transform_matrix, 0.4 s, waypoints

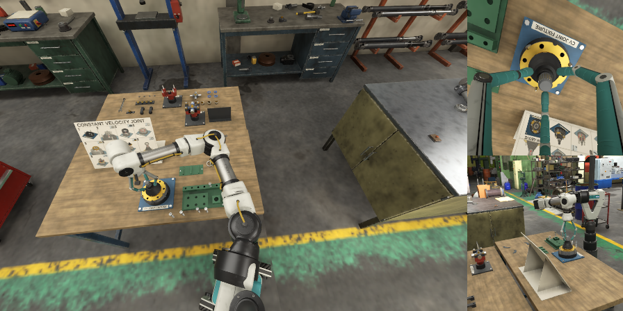R 570 -344 145, 2 0 -100, 98 21 2, 49, tips 0 -31 200, 27 15 199, -27 15 199. Base. Head -76 56. Camera 50 -79 988, 13 -54 -83, -97 -24 0
matrix: -0.211 0.977 0.024 0.570 0.978 0.211 -0.002 -0.344 -0.007 0.023 -1.000 0.145; gripper: 0.049; thumb: 0.000 -0.031 0.200; index: 0.027 0.015 0.199; middle: -0.027 0.015 0.199
base: 0.000 0.000 0.000
head: -1.325 0.977

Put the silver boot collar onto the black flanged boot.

matrix: -0.211 0.977 0.024 0.533 0.977 0.211 -0.002 -0.361 -0.007 0.023 -1.000 0.215; gripper: 0.063; thumb: 0.000 -0.038 0.199; index: 0.033 0.019 0.199; middle: -0.033 0.019 0.199
base: -0.001 0.000 0.001
